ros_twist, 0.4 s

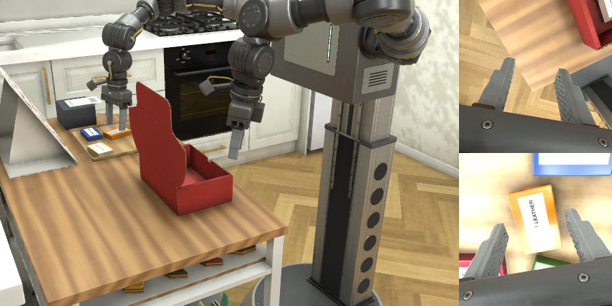R 539 -465 48, 12 2 -99, 20 -98 0, 64. L 522 205 202, 10 -11 -99, -69 -72 1, 45. Base. Camera 1123 1066 657, -51 -76 -41, -83 56 1

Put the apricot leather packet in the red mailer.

right_twist: {linear: {x: -0.004, y: 0.000, z: -0.053}, angular: {x: 0.00, y: 0.00, z: 0.00}}
right_gripper: {position: 0.064}
left_twist: {linear: {x: 0.000, y: 0.000, z: 0.000}, angular: {x: 0.00, y: 0.00, z: 0.00}}
left_gripper: {position: 0.045}
cmd_vel: {linear: {x: 0.000, y: 0.000}, angular: {z: 0.000}}
